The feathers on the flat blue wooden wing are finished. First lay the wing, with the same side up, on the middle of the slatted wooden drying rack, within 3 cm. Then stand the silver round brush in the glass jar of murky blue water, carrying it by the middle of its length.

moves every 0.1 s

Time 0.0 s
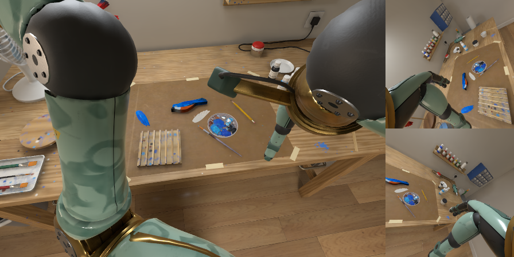C555 R534560290500600500561500580080t513490603i518589604m503590605e556526229 L455567331500600500440500420081t513510603i518411604m503411605e480523280

R500500498 L500500498
Lm500501500
Li498500500m500516499
Li497500500m500537488
Li496500500m501548468
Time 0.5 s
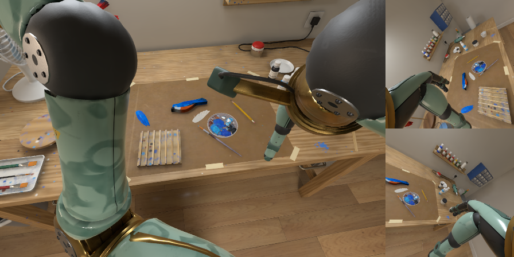C555 R534560290500600500561500580080t513490603i518589604m503590605e556526229 L455567331500600500440500420074t513510603i516411604m503436600e480523280

Li497500500m502537463
Li498500500m501518472
hold
Lm500502494
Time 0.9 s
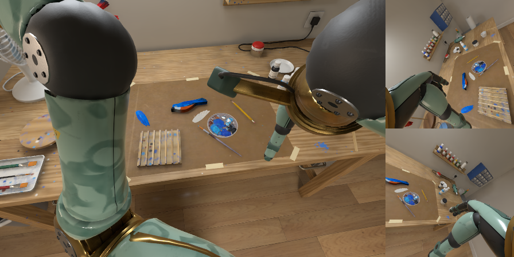C555 R534560290500600500561500580080t513490603i518589604m503590605e556526229 L455567331500600500440500420061t513510603i513411604m505464567e480523280

Lm500500496
L500500500501500500500m501500496
L500502505502501500500
L500505514505502501500m500500499
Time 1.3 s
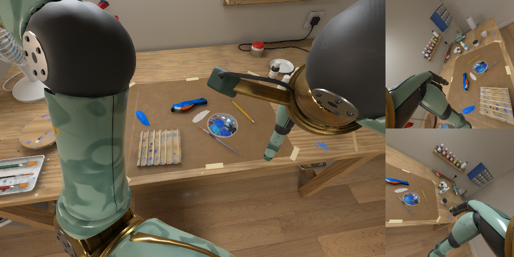C555 R534560290500600500561500580080t513490603i518589604m503590605e556526229 L455567334500600503439502421061t513511603i513411604m505464562e479523281

L500509524508503501500
L499512534511503500500e487503513
L500515542515502500500e483504515
L500517548517500499500e482506518
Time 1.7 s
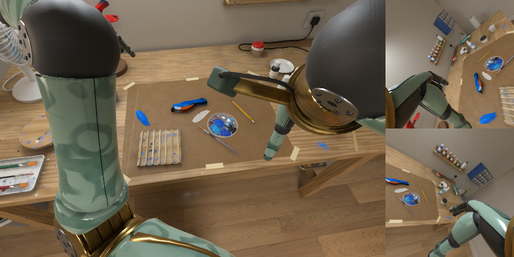C555 R534559290500600500561500580080t513490603i518589604m503590605e556526229 L455574351500598520436516425061t513511603i513411604m505464562e474525287

L501520552518497498500e480509521
R501500498 L501522554519493497500e477512523
L498525553517488495500e475516523
L495529548514482493500e472519523
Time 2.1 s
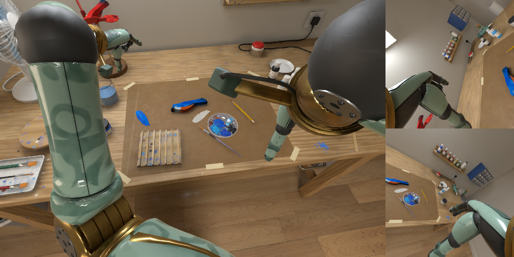C555 R534560290500600500561500580080t513490603i518589604m503590605e556526228 L454584376501590543448538423061t513511603i513411604m505464562e465530296

L491535540508477492500e471522521
L489542529499474489500e470526520
L491550515490473486500e469529518
L497554502482476485500e470531515
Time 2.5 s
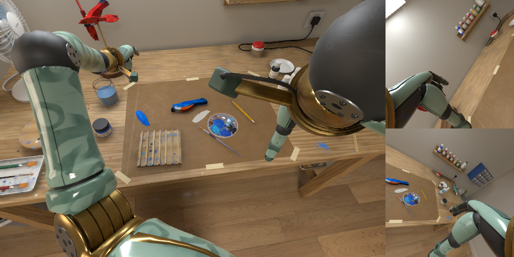C555 R534559289500600500561500580080t513490603i518589604m503590605e556526228 L451605387501593536488536407061t513511603i513411604m505464562e452540304

L505550491477485489500e473532512
L509536487478499497500e476530508
L507521487482512504500e481527505
L502509488486519507500e485524504
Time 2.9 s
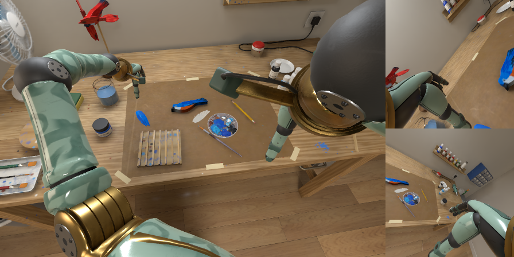C555 R534559289500600500561500580080t513490603i518589604m503590605e557526228 L454620382502600505485506401061t513511603i513411604m505464562e442551307

L498503489490522507500e488521503
L496500488493523505500e489519502
L495497486494523502500e490518501
L494495486496522500500
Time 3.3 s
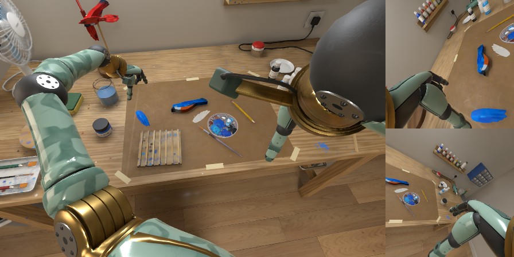C555 R534559289500600500561500580080t513490603i518589604m503590605e557526228 L452619377497600495452494413061t513511603i513411604m505464562e436559307

L494495486498521499500
L494495487500519498500
L494494488501516497500
L495494489502513497500
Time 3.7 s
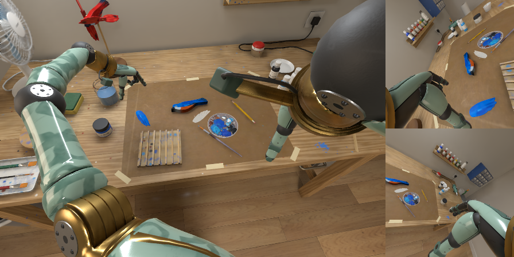C555 R534559289500600500561500580080t513490603i518589604m503590605e557526228 L449617373500600496430497429061t513511603i513411604m505464562e433564307

L496496490502509497500
L498497492501506498500
L499498494
L501498495500501500500
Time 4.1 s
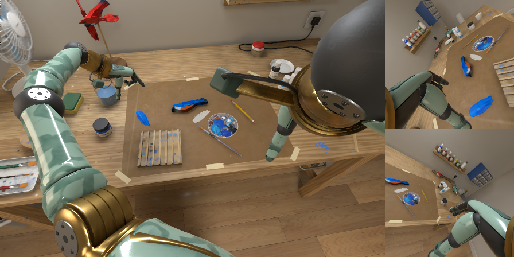C555 R534559289500600500561500580080t513490603i518589604m503590605e557526228 L448616372502600497424500435061t513511603i513411604m505464562e432566306

hold
L501499496
hold
L501500496t500495501i500505501
L501503495501500500500t500490499i499511497
L501505495t500489496i500511496
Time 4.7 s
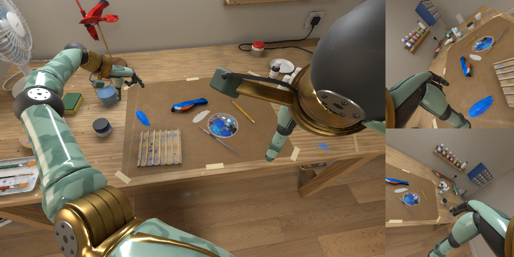C555 R534559289500600500561500580080t513490603i518589604m503590605e557526228 L448617372502600497424500435053t513506604i513417605m505464562e431566306

L501503495t500487489i500514486
Lt500488488i500509490
Lt500491499i500506499m500500499
Lt500500498i500501497m500499500
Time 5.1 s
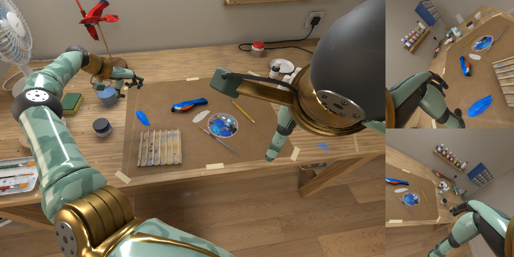C555 R534559289500600500561500580080t513490603i518589604m503590605e557526228 L448618372503600498424500435031t513491594i513431594m505464562e431566306

Lt500498499i500502499
Lt500491496i501509495m500500498
R500501498 Lt500500497i500499498m500500501
R500504498e498505503 L501503496t500498499i500503498m500501500e501506501
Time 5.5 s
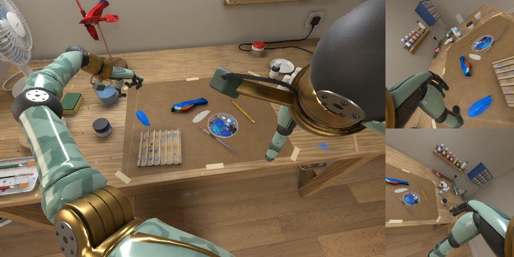C555 R534560289500600500561500580080t513490603i518589604m503590605e557526228 L448618372503600498424500435024t513486593i513436592m505463561e431566306

R500511498e498512503 L501510496t500504498i500495500m500500501e501513501
R501518498e498519503 L501517496i500497500e502518502
R501524498e499522503 L501522497e502522502
R500527498e500522503 L501525497e502524502
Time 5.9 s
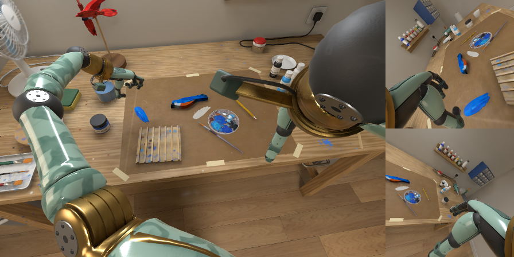C555 R534560289500600500561500580080t513490603i518589604m503590605e557526228 L448619372502600498424500435029t513490591i513432591m505463562e431567306

R500523498e499521504 L500522496e501522501
R500519498e498521503 L500518496e501519501
R500519498e498521503 L501518496e502520501
R501520498e498521503 L501518496e502521501
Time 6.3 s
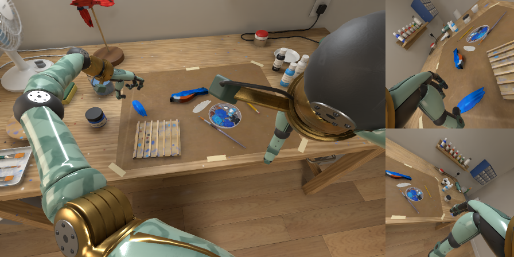C555 R534561289500600500561500580080t513490603i518589604m503590605e557526228 L448620372503600498424500435030t513490591i513431591m505463562e431567306

R501520499e498521503 L501519496e501521501
R500520499e498521503 L501519496e501520501
R500517498e497520503 L500515496e501519501
R500510498e496517502 L500508497e501515501
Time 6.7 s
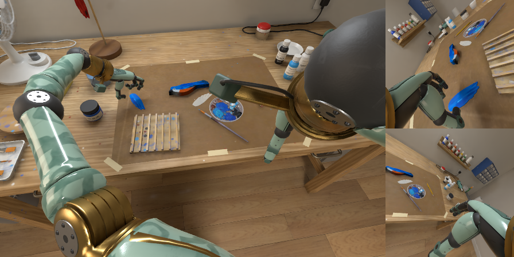C555 R534561289500600500561500580080t513490603i518589604m503590605e557526228 L448619372502600498424500435030t513490591i513431591m505463562e431567306

L501502496
hold
hold
hold
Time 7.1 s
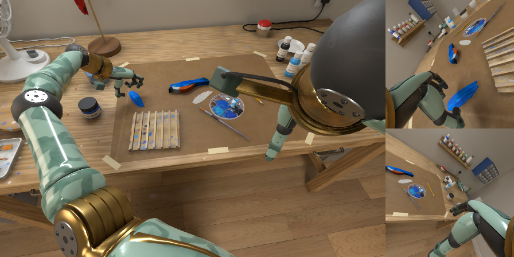C555 R534559290500600500561500580080t513490603i518589604m503590605e557526228 L448618372503600498424500435030t513490591i513431591m505463562e431567306

hold
L504507497
L506513497500500501500
L505512497
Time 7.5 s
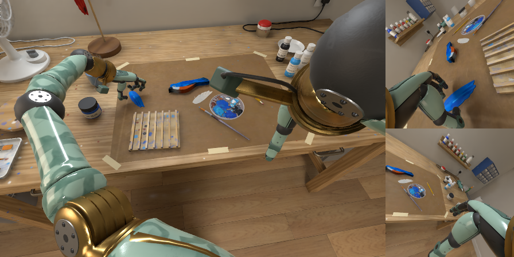C555 R534559290500600500561500580080t513490603i518589604m503590605e557526228 L450622372502600497424500435030t513490591i513431591m505463562e431567306

L504510497
L502508497
L501506497
L501504496
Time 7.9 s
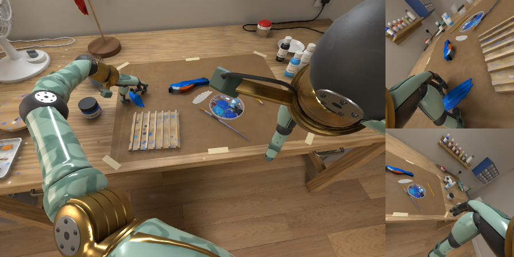C555 R534559290500600500561500580080t513490603i518589604m503590605e557526228 L450625372502600497424500435030t513490591i513431591m505463562e432568307

L500503496
L500504497
hold
hold
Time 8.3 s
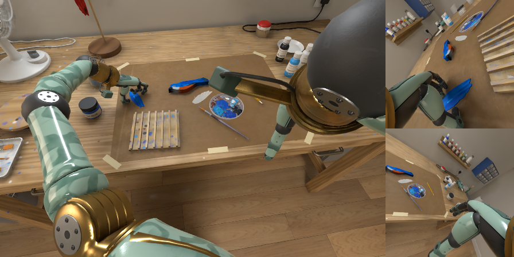C555 R534560290500600500561500580080t513490603i518589604m503590605e556526229 L450625373502600498424500435030t512489591i513431591m505463562e432569308

Lt501497500i500504500
Lt501494500i500505500
R500500499
Li500505501
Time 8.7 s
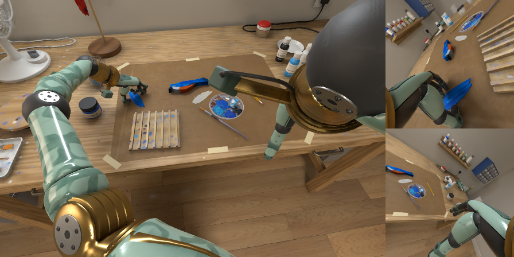C555 R534560290500600500561500580080t513490603i518589604m503590605e556526230 L450625373502600498424500435023t512485590i513436591m505463562e432569308

Li500504501
Li500504501
Lt500504500i500504501
Li500504501
Li500504501
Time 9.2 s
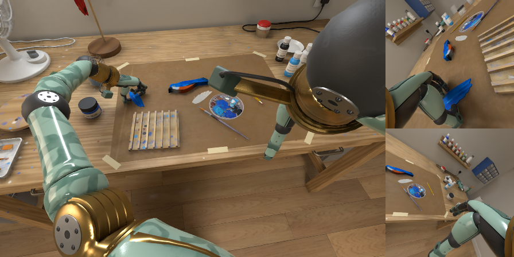C555 R534560290500600500561500580080t513490603i518589604m503590605e556526229 L450626373502600498424500435020t513485590i514442591m505463562e432569308

Li500504501
Li500504501
R500500499 Li500504501
Li500500501
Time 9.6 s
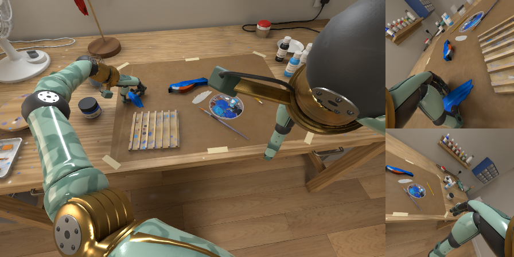C555 R534559290500600500561500580080t513490603i518589604m503590605e556526229 L450625373502600498424500435019t513487590i515446591m505463562e432569308

Lt500498500i500501499m500500499
Lt501497500i500501499m500500497
Lt501497500i501503499
Lm500500497
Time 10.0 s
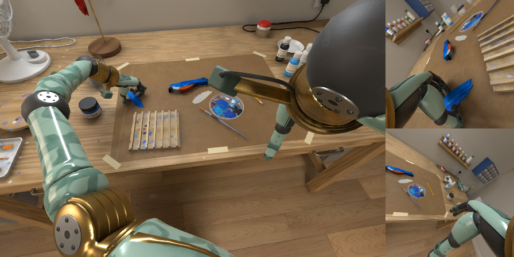C555 R534559290500600500561500580080t513490603i518589604m503590605e556526229 L450626372502600498424500435019t513485590i515445591m505463560e432569308

Lm500500497
hold
L500502497
L500499497i500504499m500500497
L500495498
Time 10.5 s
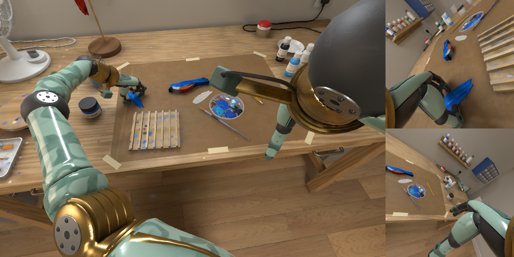C555 R534560290500600500561500580080t513490603i518589604m503590605e556526229 L450625372502600497424500435018t514485590i515445591m505463557e432569308

L501492497
L501489496m500499499
L501488496t499498499
L500488496
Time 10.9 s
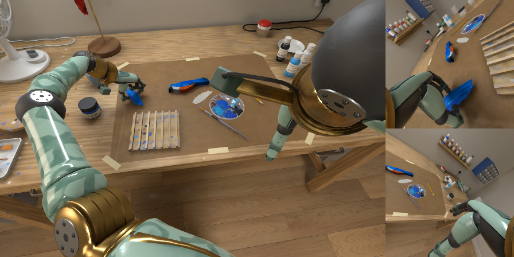C555 R534559289500600500561500580080t513490603i518589604m503590605e557526228 L450622372502600497424500435019t514485591i515445591m505463554e431567306

L500488496
L501489497
L501494497
hold
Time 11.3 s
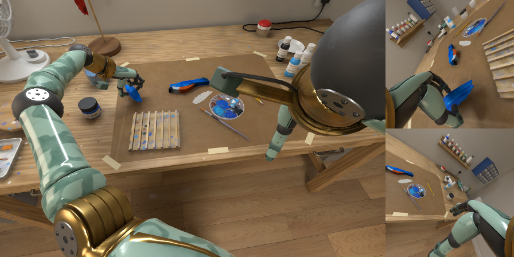C555 R534559290500600500561500580080t513490603i518589604m503590605e557526228 L450618372502600498424500435019t513485591i515445591m505462554e431566306

hold
hold
hold
L504495489500499500500
L509492481500498500500e479510484
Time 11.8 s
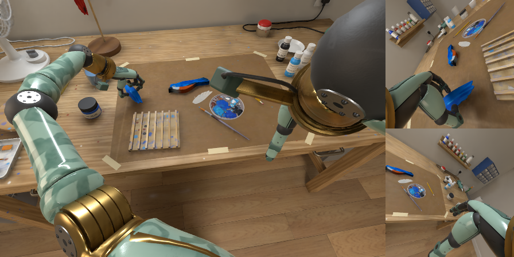C555 R534559289500600500561500580080t513490603i518589604m503590605e557526228 L451617369502600497425499434019t513485591i515445591m505462554e429566304

L514494478499499499500e479529485
L514496479500498499500e487545490
L510496481501496500500e493541491
L508496482500496501500t500497499i501506499e497527492
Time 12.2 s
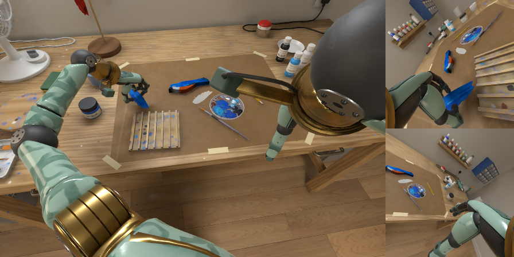C555 R534560290500600500561500580080t513490603i518589604m503590605e557526228 L457615362502600498428500431018t513485591i515445591m505462554e423582298

L510496480500496500500e497518492
L516497472500495500500e494514488
L521498464500494500500e491512483
L524500460500493499500
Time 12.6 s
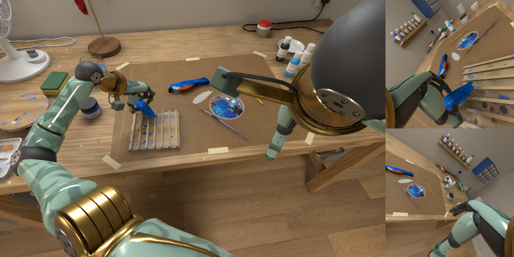C555 R534559290500600500561500580080t513490603i518589604m503590605e557526228 L464614349502600499434500425018t513484591i515445593m505462554e420590292

L524503461499493499500
L521505468499496499500
L516506477499498499500
L509504487
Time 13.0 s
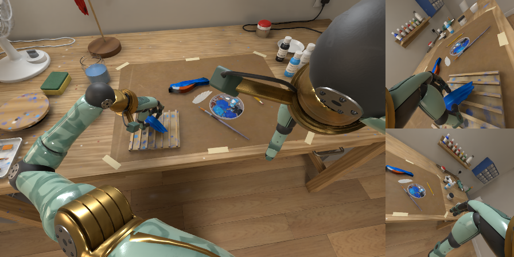C555 R534559290500600500561500580080t513490603i518589604m503590605e556526229 L471616338503600499440501420018t513484591i515445593m505462554e418595287

hold
hold
hold
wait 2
L500500498
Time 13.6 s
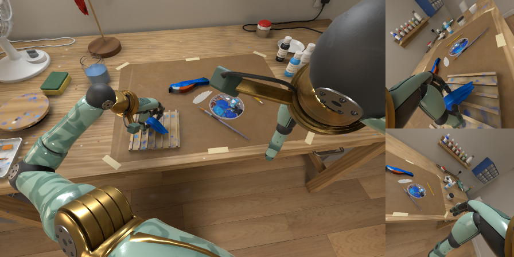C555 R534559290500600500561500580080t513490603i518589604m503590605e557526228 L472616337503600498439500420018t513484591i515445593m505462554e418595287

L501500497
hold
hold
hold
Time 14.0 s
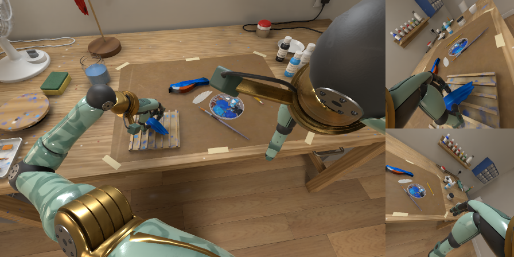C555 R534559290500600500561500580080t513490603i518589604m503590605e557526228 L472616337503600498439500420018t513484591i515445593m505462554e418595287

L500505501
L500509502
L501509500
L501507499
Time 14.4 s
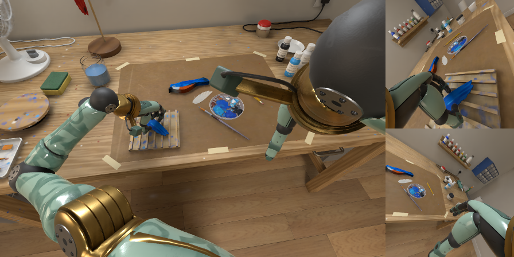C555 R534559290500600500561500580080t513490603i518589604m503590605e557526228 L472620338503600498439500420018t513484591i515445593m505462554e418596286

L500505499
L500503499
hold
L500500499t499498499i501505497
